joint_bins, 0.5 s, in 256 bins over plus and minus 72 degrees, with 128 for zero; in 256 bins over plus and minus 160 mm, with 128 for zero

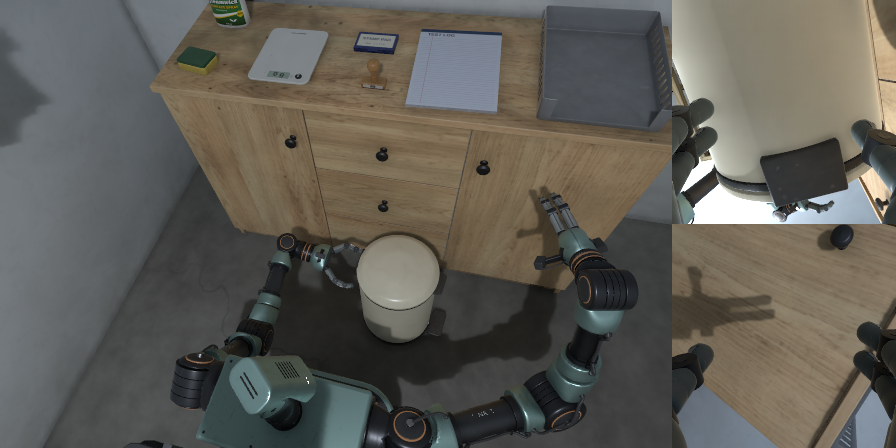R joints 66 61 96 73 -98 -22, 552 -470 730, 85 20 -49, 35 48 80, 105, tips 0 -62 146, 12 60 147, -12 60 147. L joints 31 1 65 81 -94 166, 565 14 285, -5 -98 -18, 95 -10 31, 100, tips 0 59 145, 12 -58 147, -12 -58 147. Torso joints 40. Camera -44 -228 1568, 50 23 -84, 26 -96 -10

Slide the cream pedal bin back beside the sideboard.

128 128 128 128 128 128 214 128 128 128 128 128 128 128 128 128 131 116 122 117 134 126 169 128 122 129 128 132 129 128 132 129 128
